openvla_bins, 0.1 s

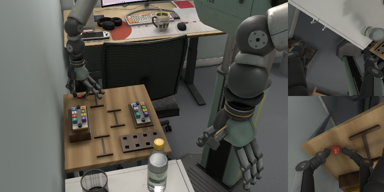R -295 -7 1319, -4 87 48, 99 11 -12, 25, tips 0 -22 145, 23 102 129, 0 21 147, -23 102 129. L 195 151 689, -1 80 60, -65 -46 60, 126, tips 0 76 145, 23 -74 147, 0 -74 147, -23 -74 147. Camera 1629, 1 -80 -60

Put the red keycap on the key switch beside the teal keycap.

128 128 128 128 128 128 52 128 128 128 128 128 128 128 128 128 128 128 128 128 128 128 128 128 128 255 128 128 128 128 128 128 128 128 128 128 128 128
